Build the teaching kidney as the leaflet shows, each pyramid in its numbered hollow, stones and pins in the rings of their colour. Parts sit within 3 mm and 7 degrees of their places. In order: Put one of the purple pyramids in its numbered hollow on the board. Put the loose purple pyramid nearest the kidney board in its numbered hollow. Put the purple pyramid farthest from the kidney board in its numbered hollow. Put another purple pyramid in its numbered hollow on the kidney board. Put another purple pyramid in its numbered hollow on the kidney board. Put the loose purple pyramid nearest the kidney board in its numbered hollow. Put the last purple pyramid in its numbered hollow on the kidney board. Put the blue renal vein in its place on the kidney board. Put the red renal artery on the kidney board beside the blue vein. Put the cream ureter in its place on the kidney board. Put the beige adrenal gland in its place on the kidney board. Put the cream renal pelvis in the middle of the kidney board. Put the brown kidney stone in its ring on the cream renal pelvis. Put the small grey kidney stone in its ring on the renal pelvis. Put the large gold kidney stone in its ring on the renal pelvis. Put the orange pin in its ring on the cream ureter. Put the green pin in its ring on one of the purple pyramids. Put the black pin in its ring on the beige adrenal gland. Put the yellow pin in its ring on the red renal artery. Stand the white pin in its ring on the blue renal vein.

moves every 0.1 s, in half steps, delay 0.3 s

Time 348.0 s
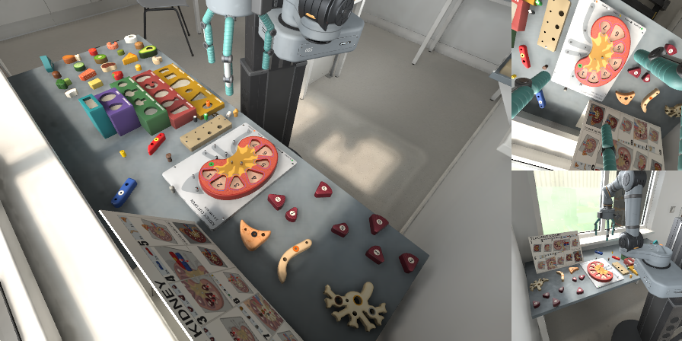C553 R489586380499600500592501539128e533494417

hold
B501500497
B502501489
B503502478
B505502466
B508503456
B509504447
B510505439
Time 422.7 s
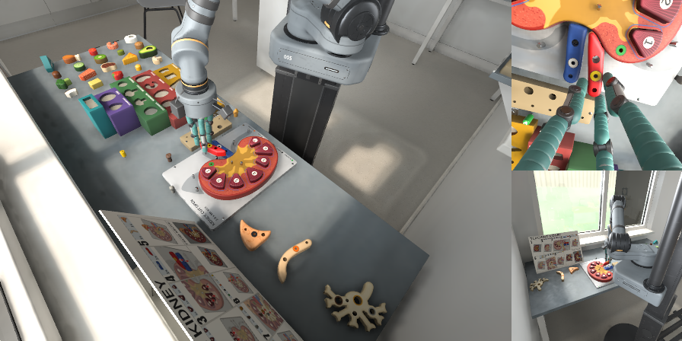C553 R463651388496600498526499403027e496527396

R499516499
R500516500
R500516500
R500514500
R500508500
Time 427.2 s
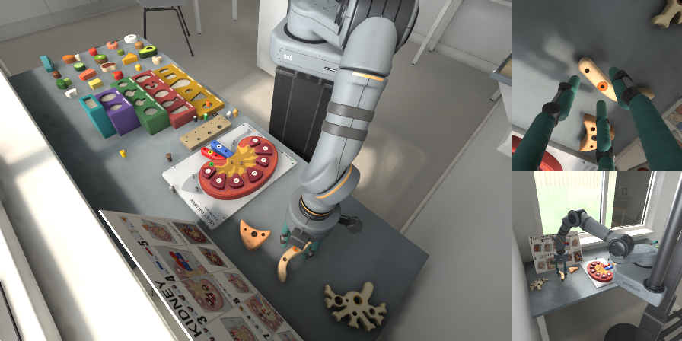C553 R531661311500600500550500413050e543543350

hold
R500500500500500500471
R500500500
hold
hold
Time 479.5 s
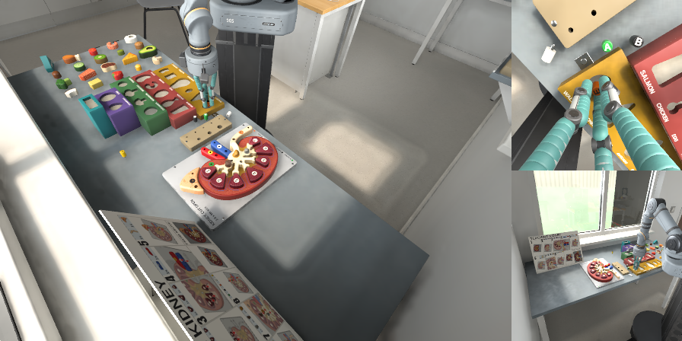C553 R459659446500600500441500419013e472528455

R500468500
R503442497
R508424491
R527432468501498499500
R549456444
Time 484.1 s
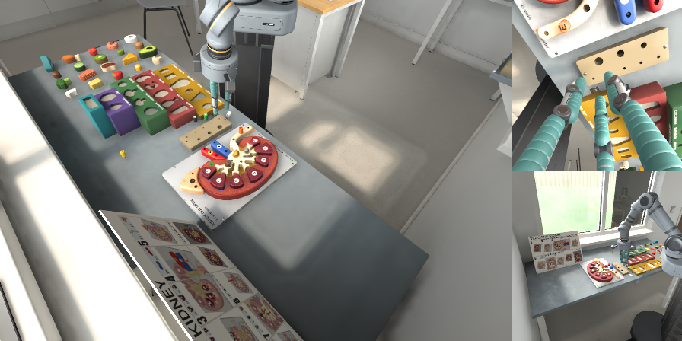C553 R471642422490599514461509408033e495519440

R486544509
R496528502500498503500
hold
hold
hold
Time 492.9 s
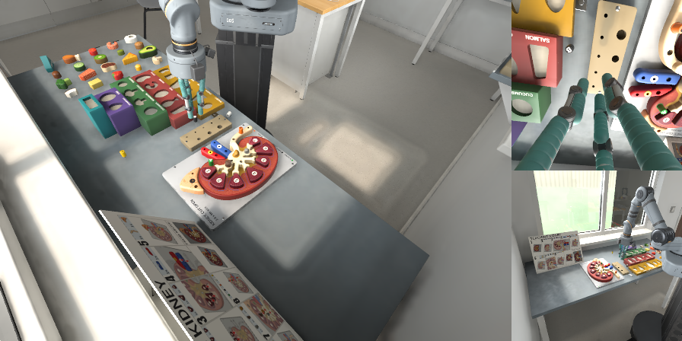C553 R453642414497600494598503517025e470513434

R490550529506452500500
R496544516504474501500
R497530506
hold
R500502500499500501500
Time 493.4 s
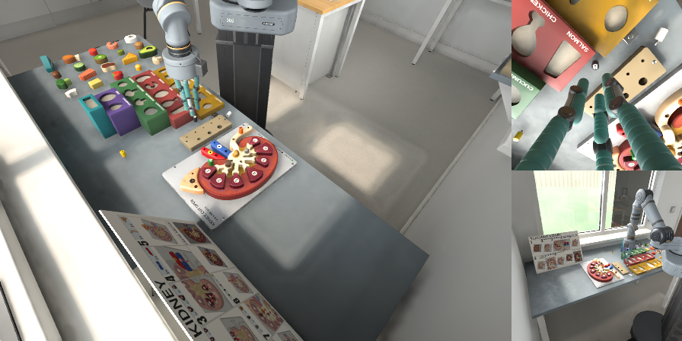C553 R449650424501600499574500567025e460518434

hold
hold
hold
R503508500
R504516498
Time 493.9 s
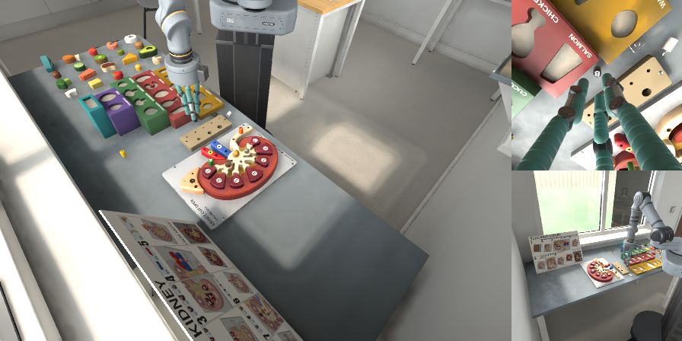C553 R449654425500600500572500570025e458522432

R504524498
R503528500
R501526501
R500518500500500500496
R500510500
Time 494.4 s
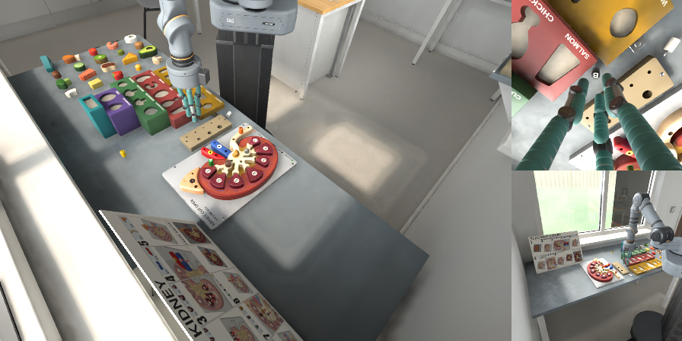C553 R450657425500600500572500570025e457524430

R500504503
hold
hold
hold
R500500500500500500490
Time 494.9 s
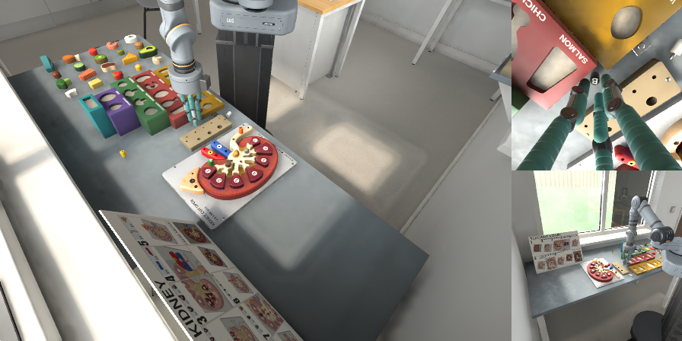C553 R450661425500600500572500570021e455528429

hold
hold
hold
hold
hold
R500492500
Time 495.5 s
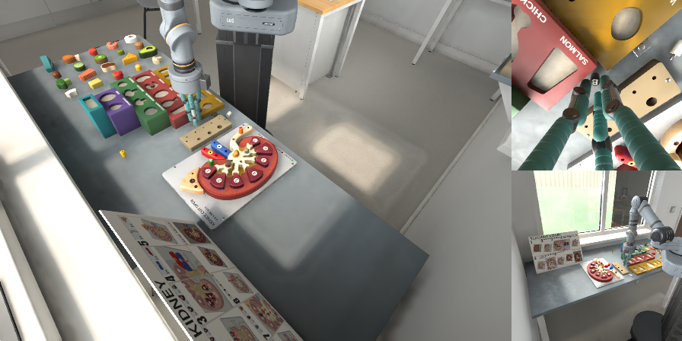C553 R450661425500600500572500570016e455528429

R500478500
R501454499
R501426496e571446553
R502420474e584452548
R509432446500504500500
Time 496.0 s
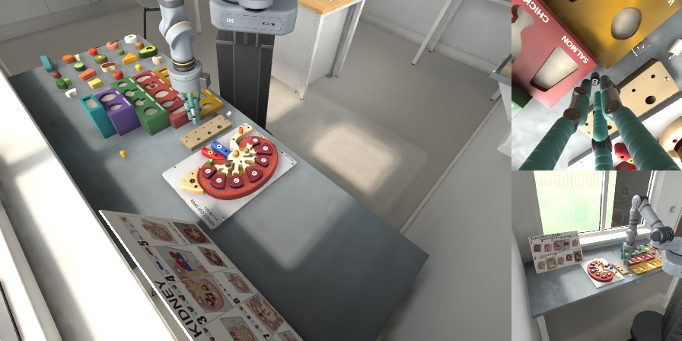C553 R450659425500600500572500570015e456526430

R508460415
R507486395501506499500
R510498392501506499500
R513500395499506499500
R513500395497506500500
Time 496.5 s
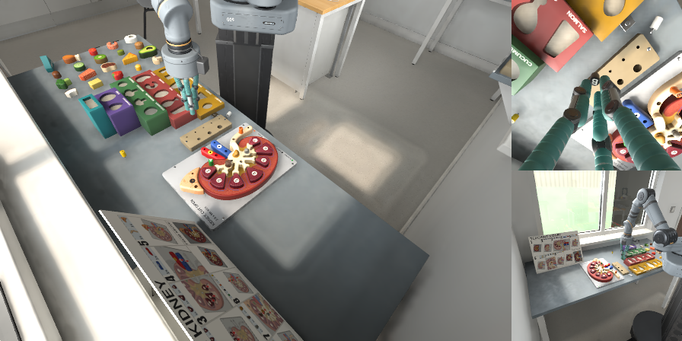C553 R451642415499600500573501568015e471516435

R512502393497506500500
R510502392497504500500
R510502392497506500500
R512502393497506500500
R510500395497506500500
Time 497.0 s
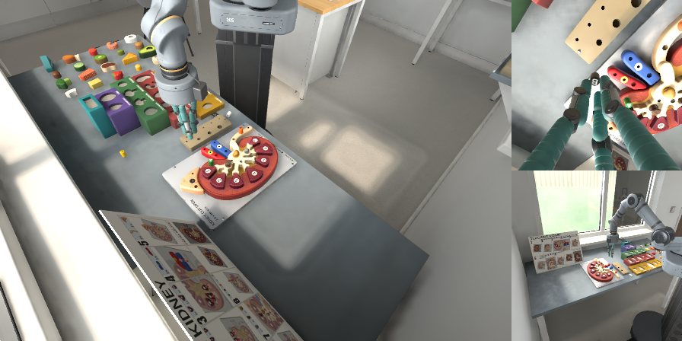C553 R454642386500600501577499564015e474524420

R511506401497504500500
R508520415497504500500
R503530440
R502532469
R500524489
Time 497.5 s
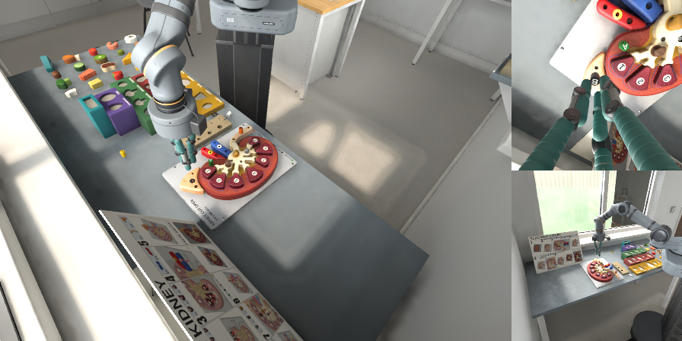C553 R457642358500600501580499560015e475538406

R500512497
hold
hold
hold
R497502509
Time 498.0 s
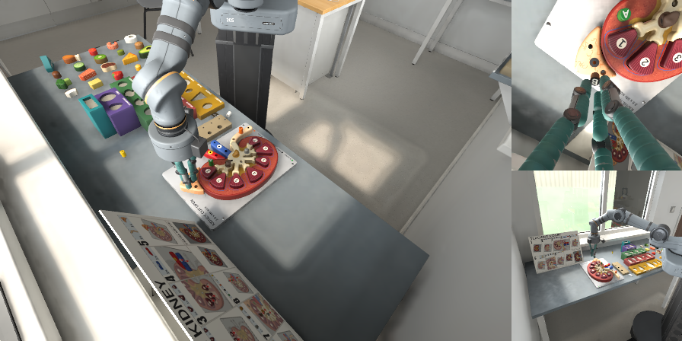C553 R458648350500600500581500559015e474549401

R499504516
R501504520
R501502517
R500508511
R499514504
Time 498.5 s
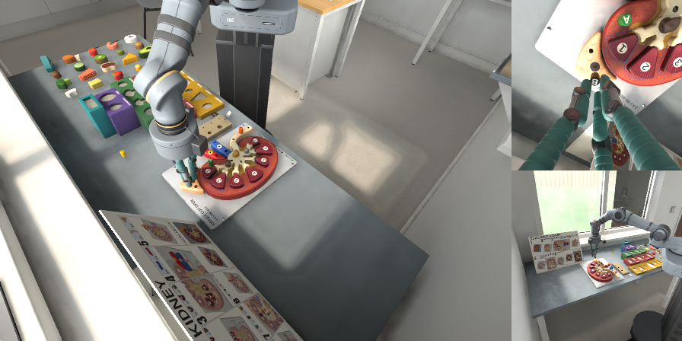C553 R458649352500600500580500559015e474547402

R500518500
R500516500
R500514500
R500514500
hold
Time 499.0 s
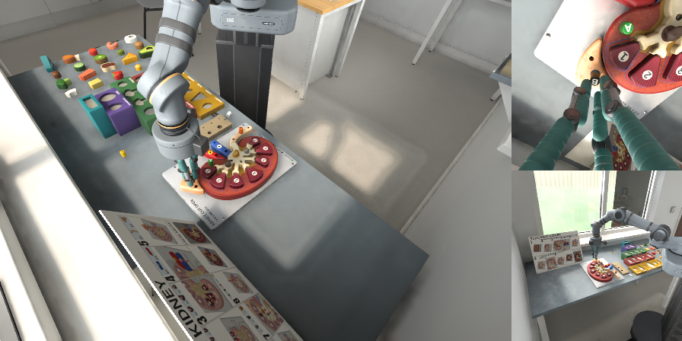C553 R458652354500600500581500559015e474547402

hold
hold
R500500500500500500511
hold
hold
hold
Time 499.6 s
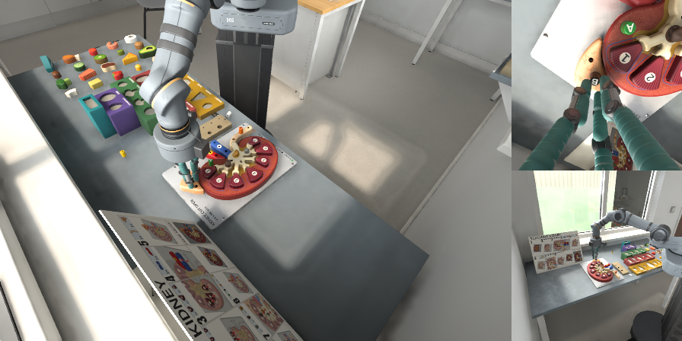C553 R458654354500600500581500559015e474549402

R500498500
R500484500
R496468502
R485450508e498470514
R468440517500502500500
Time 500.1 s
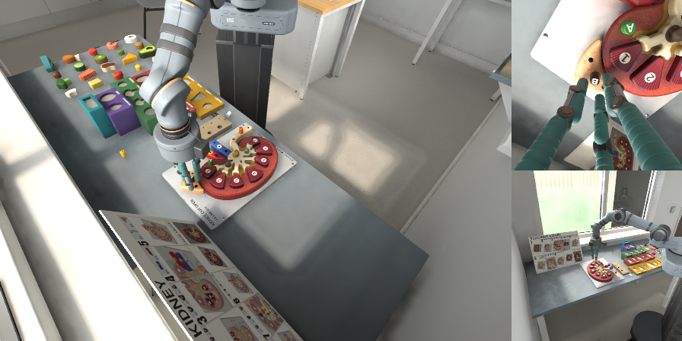C553 R458654354500600500581500559026e474549402

R440454529
R415482541501502499500
R400498546501502499500
R401500547
R407500547500502500500
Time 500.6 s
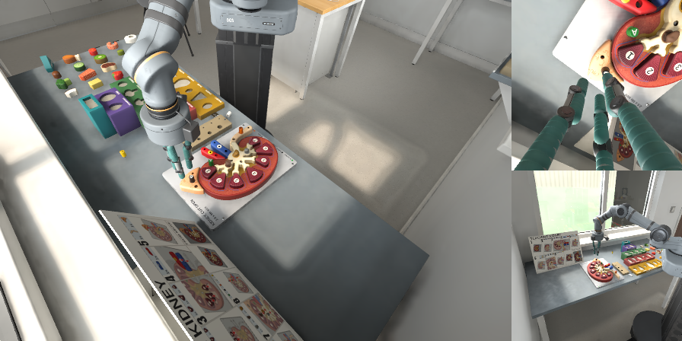C553 R451642358499600499581501559026e471540406

R405500546
R403500546500502500500
R403502546
R405506546500502500500
R410512544
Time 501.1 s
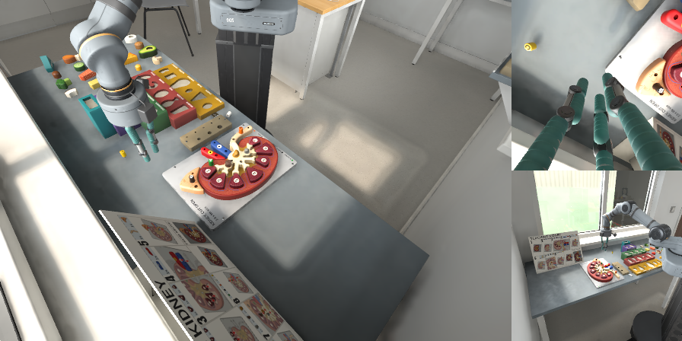C553 R425642370500600500582500557026e454538412

R425532537
R448552523
R475550509e483544501
R490538505e497532500
R500518500e501512499
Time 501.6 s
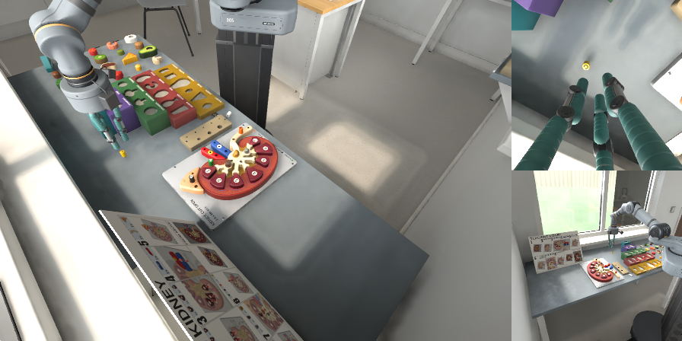C553 R401645382501600500583500556026e436542419

R500506500
R499500499500502500500
R500500500
hold
R501498501
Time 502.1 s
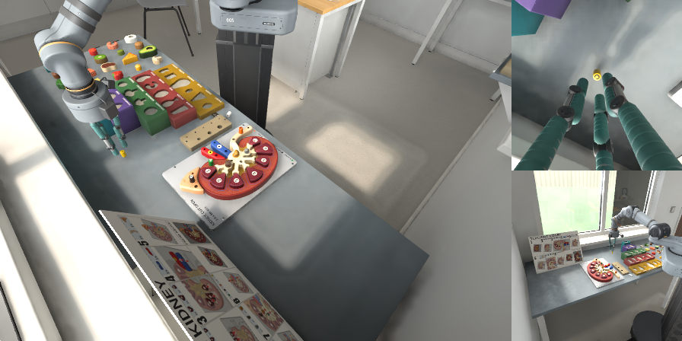C553 R397653384500600500582500557026e433549419

R500488503
R500482506
R502496507
R502514507
R502516504
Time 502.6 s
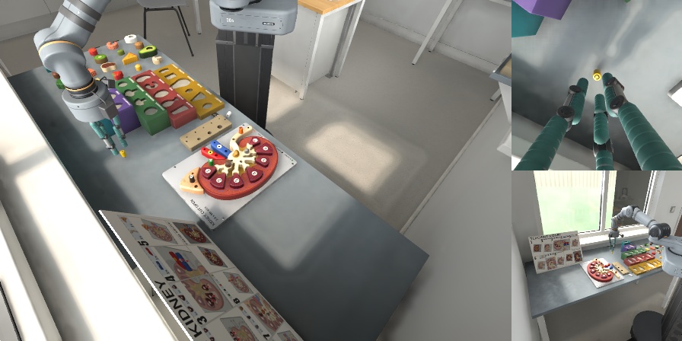C553 R397653384500600500583500556026e433548419

hold
hold
hold
R501512499
R501524499
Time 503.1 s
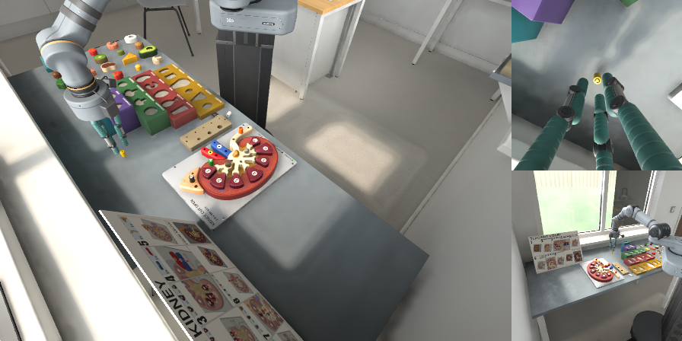C553 R397654385500600500583500556026e433548419

R500532500
R500530500
R500528500
R500524500
R500514500
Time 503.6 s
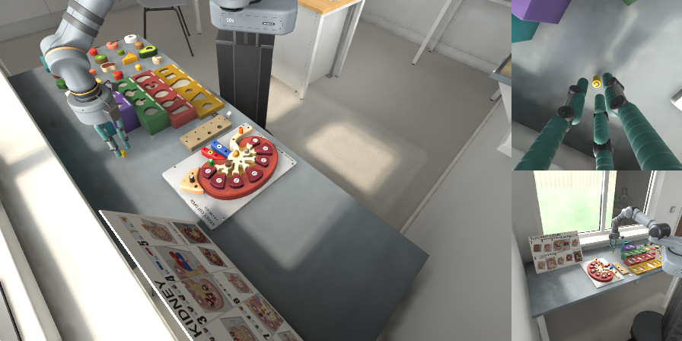C553 R398658385500600500583500556026e433551419

hold
hold
R499500501500500500481
hold
hold
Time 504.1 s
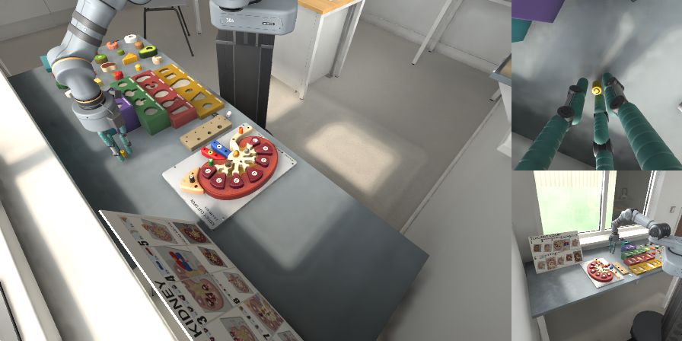C553 R398663385500600500583500556026e432554418

hold
hold
hold
R500498500
R500482500500500500504
